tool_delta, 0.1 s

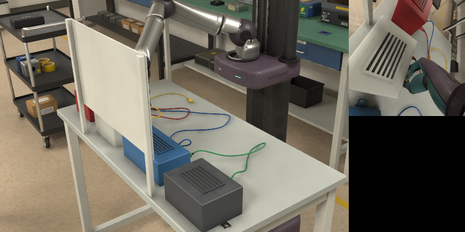R -157 771 1529, 21 94 -27, -34 33 88, 5, tips 12 37 124, 24 56 126, 7 58 125, -10 43 56, -22 42 51. Base. Camera 825, -2 45 89, 100 5 0

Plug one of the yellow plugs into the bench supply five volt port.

R503498499501502499495t506524490i496485494m499486493r500500500l500500500 B500500500
